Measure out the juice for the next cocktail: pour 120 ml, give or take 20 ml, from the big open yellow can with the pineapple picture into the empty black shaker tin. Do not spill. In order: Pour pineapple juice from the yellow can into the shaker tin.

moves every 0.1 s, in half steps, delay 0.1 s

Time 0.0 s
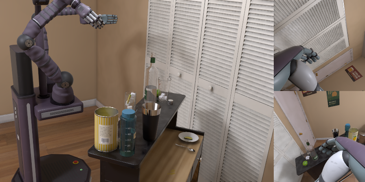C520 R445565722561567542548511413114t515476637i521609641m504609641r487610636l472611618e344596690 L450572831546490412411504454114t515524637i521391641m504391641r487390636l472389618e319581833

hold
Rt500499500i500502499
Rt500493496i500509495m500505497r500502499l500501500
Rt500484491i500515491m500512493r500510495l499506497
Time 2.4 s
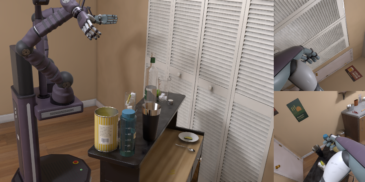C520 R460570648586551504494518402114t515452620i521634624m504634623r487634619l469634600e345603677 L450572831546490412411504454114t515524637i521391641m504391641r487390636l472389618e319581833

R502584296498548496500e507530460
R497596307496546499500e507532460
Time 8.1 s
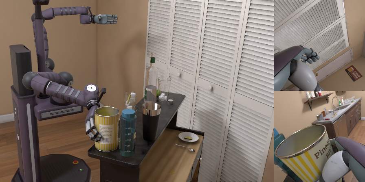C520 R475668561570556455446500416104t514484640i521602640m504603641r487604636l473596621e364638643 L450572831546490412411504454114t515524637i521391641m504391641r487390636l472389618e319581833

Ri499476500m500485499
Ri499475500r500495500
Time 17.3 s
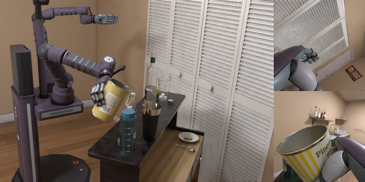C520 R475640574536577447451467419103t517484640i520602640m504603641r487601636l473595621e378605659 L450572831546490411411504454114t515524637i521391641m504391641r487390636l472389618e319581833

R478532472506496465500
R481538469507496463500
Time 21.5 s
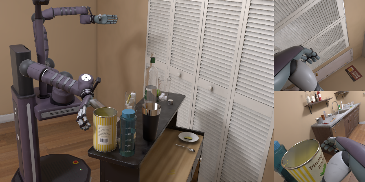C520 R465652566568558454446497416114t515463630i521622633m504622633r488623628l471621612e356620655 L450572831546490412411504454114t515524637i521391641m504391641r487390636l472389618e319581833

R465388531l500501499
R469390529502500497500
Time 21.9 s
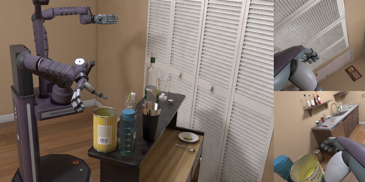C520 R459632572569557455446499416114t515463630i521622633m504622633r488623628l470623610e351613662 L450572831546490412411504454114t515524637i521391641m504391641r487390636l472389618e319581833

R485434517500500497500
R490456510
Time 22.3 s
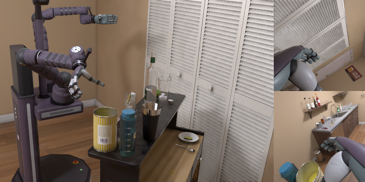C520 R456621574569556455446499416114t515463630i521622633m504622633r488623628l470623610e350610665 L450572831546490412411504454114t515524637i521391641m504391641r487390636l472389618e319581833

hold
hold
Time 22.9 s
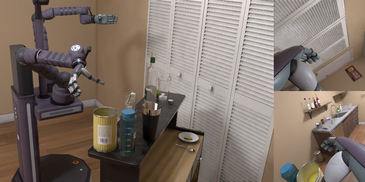C520 R456621574569556455446499416114t515463630i521622633m504622633r488623628l470623610e350610665 L450572831546490412411504454114t515524637i521391641m504391641r487390636l472389618e319581833

R503500502
hold
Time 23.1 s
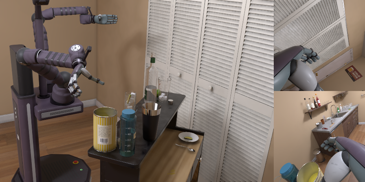C520 R456621574569556455446499416114t515463630i521622633m504622633r488623628l470623610e350610665 L450572831546490412411504454114t515524637i521391641m504391641r487390636l472389618e319581833

hold
hold
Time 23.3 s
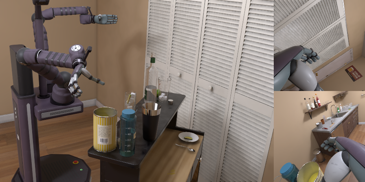C520 R456621574569556455446499416114t515463630i521622633m504622633r488623628l470623610e351610665 L450572831546490412411504454114t515524637i521391641m504391641r487390636l472389618e319581833

hold
hold
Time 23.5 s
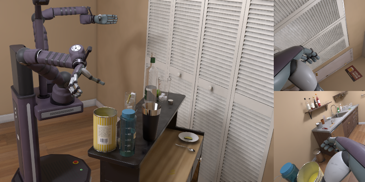C520 R456621574569556455446499416114t515463630i521622633m504622633r488623628l470623610e351610665 L450572831546490412411504454114t515524637i521391641m504391641r487390636l472389618e319581833

hold
hold
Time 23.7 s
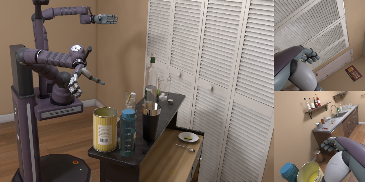C520 R456621574569556455446499416114t515463630i521622633m504622633r488623628l470623610e351610665 L450572831546490412411504454114t515524637i521391641m504391641r487390636l472389618e319581833

hold
hold
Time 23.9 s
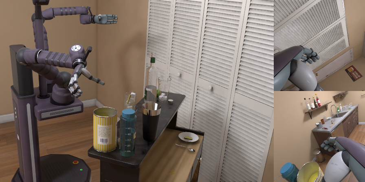C520 R456621574569556455446499416114t515463630i521622633m504622633r488623628l470623610e351610665 L450572831546490412411504454114t515524637i521391641m504391641r487390636l472389618e319581833

hold
hold
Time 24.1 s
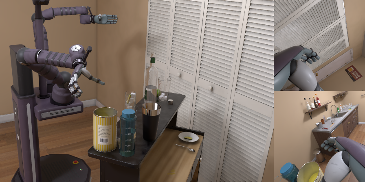C520 R456621574569556455446499416114t515463630i521622633m504622633r488623628l470623610e351610665 L450572831546490412411504454114t515524637i521391641m504391641r487390636l472389618e319581833

hold
hold
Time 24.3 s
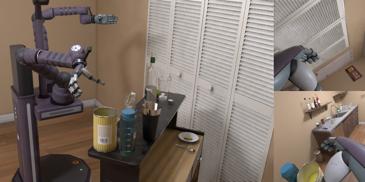C520 R456621574569556455446499416114t515463630i521622633m504622633r488623628l470623610e351610665 L450572831546490412411504454114t515524637i521391641m504391641r487390636l472389618e319581833

hold
hold
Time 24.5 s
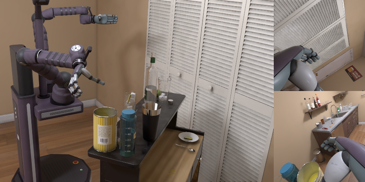C520 R456621574569556455446499416114t515463630i521622633m504622633r488623628l470623610e351610665 L450572831546490412411504454114t515524637i521391641m504391641r487390636l472389618e319581833

hold
hold
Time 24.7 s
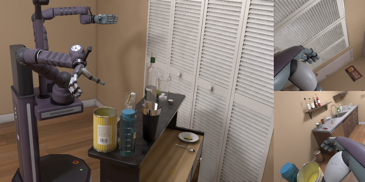C520 R456621574569556455446499416114t515463630i521622633m504622633r488623628l470623610e351610665 L450572831546490412411504454114t515524637i521391641m504391641r487390636l472389618e319581833

done
